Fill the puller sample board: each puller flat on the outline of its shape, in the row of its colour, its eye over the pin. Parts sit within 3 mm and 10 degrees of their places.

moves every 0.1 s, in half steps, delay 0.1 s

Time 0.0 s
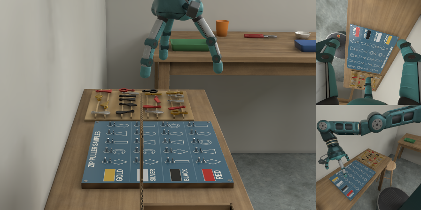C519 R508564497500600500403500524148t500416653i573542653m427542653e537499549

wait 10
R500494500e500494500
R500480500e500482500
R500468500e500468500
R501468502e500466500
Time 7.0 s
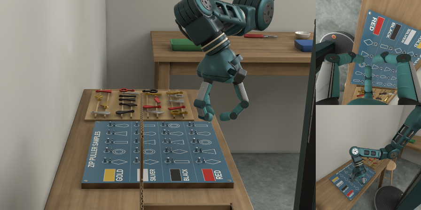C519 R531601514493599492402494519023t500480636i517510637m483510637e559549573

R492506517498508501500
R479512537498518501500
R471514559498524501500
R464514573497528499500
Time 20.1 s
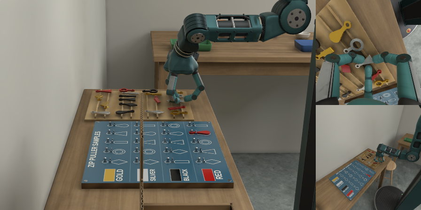C519 R517623610500600500550500414022t500481636i517510637m484509637e591557603

hold
hold
Rt500505501i496497500m505497500
hold
Rt500505500i496497500m505497500
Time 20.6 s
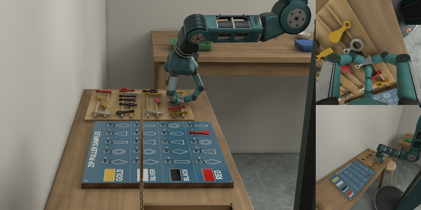C519 R517623610500600500550500414016t500484637i514508637m486508637e590557603

Rt500500499i499499499m501499499
Rt500502498i497498498m504498497
R500502500
R500496500
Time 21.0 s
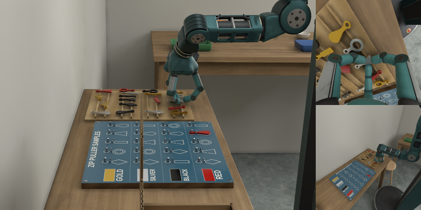C519 R517623610500600500550500414015t500484637i514508637m487508637e591557603

R500490500
R498480490
R492472473m503498497
R485470452
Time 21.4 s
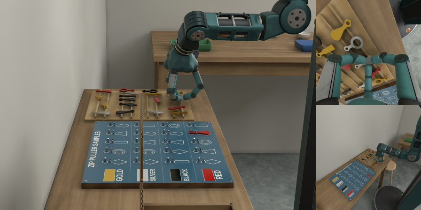C519 R516618606500600500550500414015t500484637i514508637m487508637e590557603

R480478435499500498500
R478486420
R474490411498498496500
R473494405498498496500
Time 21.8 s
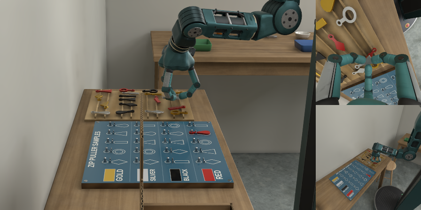C519 R511615591501600500551500414015t500484637i514508637m487508637e581557601

R473498398498500496500
R471498395498500496500
R470498393498498496500
R470498393498498496500
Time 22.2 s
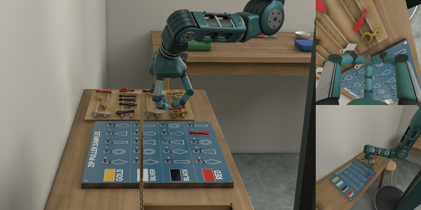C519 R505615568503600500551498414015t500484637i514508637m487508637e566555591

R470498397498498496500
R473498403
R475502408501498497500
R477504418500498496500
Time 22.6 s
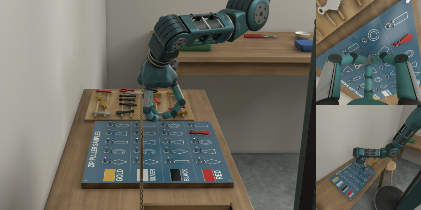C519 R500615547505600501552498415015t500484637i514508637m487508637e554549576

R480508430
R486512447498500496500
R490514467
R495512483499500498500
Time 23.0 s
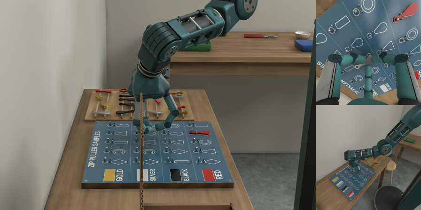C519 R496618534508600500553496415015t500484637i514508637m487508637e545540565

hold
hold
hold
hold
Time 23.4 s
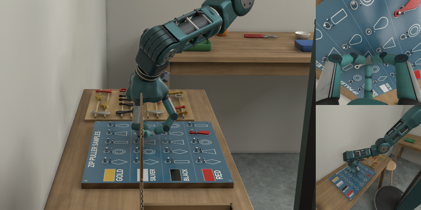C519 R496618534509600500553496415015t500484637i514508637m487508637e544539563

hold
R500506500
R499510503500498500500
R498514501
R500518500
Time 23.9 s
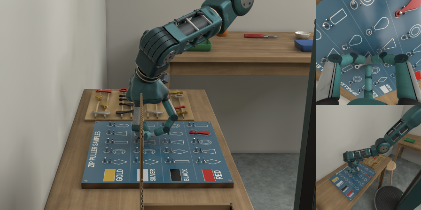C519 R496620534509600500553496416015t500484637i514508637m487508637e543538563

R500514500
R500508500i497498497m502498499
R500504500
hold
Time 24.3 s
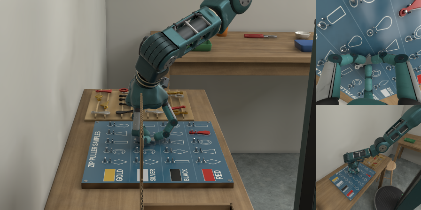C519 R496622534509600500553496416015t500484637i514508637m486508637e543537562

hold
Ri498498499m502498499
Rt500501500i499499500m501499500
Rt500499500i501500500m499500500
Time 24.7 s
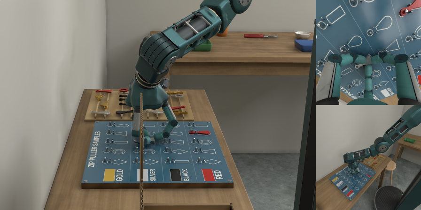C519 R496622534509600500553496416015t500484637i514508636m486508637e543537562

Rt500498500i501501500m499501500
Rt500497500i502501500m498501500
Ri502501500m497502500
hold
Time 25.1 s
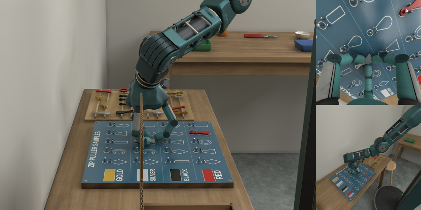C519 R496622534509600500553496416019t500482637i515509637m485509637e543537562

Rt500499499m499501499
Rt500500499
R500492500
R499484503
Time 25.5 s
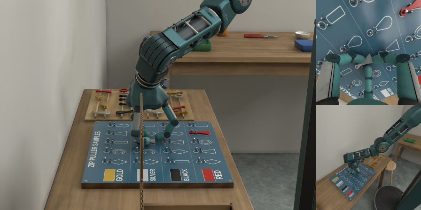C519 R496622534509600500553496416021t500481636i516509637m484510636e543538562

R495474519501500502500
R494468540500500504500
R492472560500500504500
R487480575500500504500
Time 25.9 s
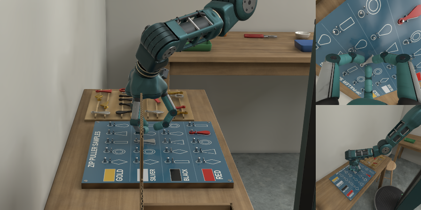C519 R494616542506600500553497415021t500481636i516509637m484510636e548544571

R484488588
R483494595499500503500
R481498602500498504500
R479500607
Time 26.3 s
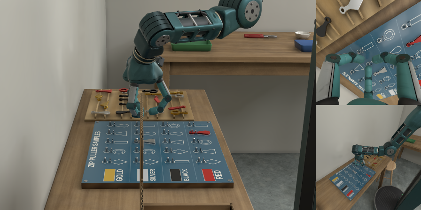C519 R491614562504600499554498416021t500481636i516509637m484510636e553550583

R480502609502500504500
R480502609502500504500
R480504609502500504500
R480504605
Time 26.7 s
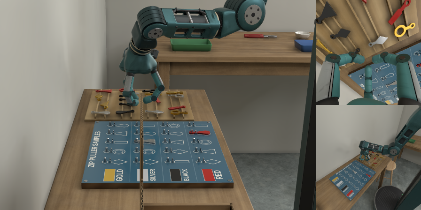C519 R486615586502600500554499416021t500481636i516509637m484510636e557553593

R481506596502500504500
R483508590
R486510578
R487512565
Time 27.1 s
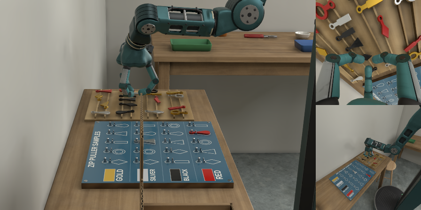C519 R482617607500600500554500416021t500481636i516509637m484510636e557554599

R491510543
R496508526
R499504512
hold
